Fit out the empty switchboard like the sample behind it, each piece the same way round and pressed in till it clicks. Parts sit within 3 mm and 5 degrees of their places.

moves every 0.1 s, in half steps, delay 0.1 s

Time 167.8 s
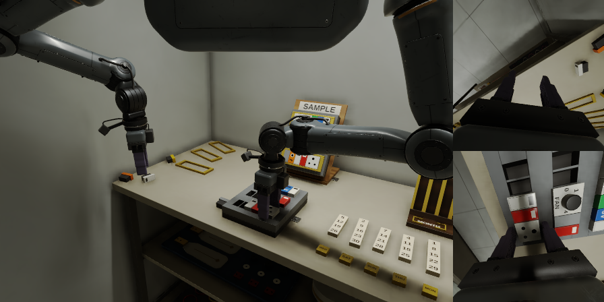C520 R529614433500600500559500581055e595547377 L436596467506600501477500597047e375496430

L511522638508422490500
L509522638510422492500
L509522638512422492500
R502498500 L507524638512422494500
R500486500 L507524638514422496500
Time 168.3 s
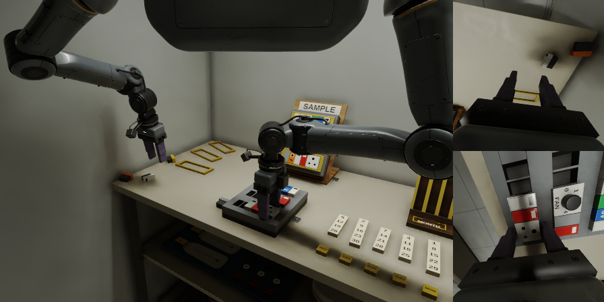C520 R529614433500600500559499581055e595547377 L439602505510598515416500555047e386511441

R502472496 L507522638516420497500
R513458482 L503522634514422502500
R531450463 L502524628514426504500
R552460436 L504534602512440504500
R565478420 L500540570508458504500
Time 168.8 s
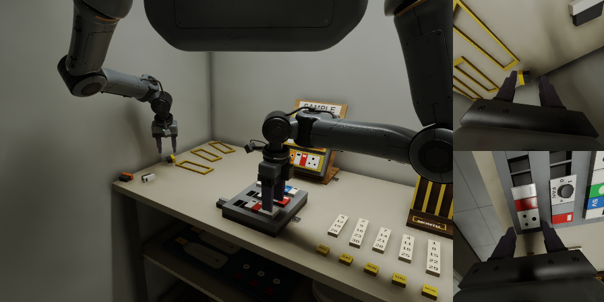C520 R532605429500600500559500581055e593544367 L441609543495595530401500483047e409523457

R558490430 L499536536504478504500
R538494453 L498526514504492502500
R515498477 L492514504
L494506498
hold
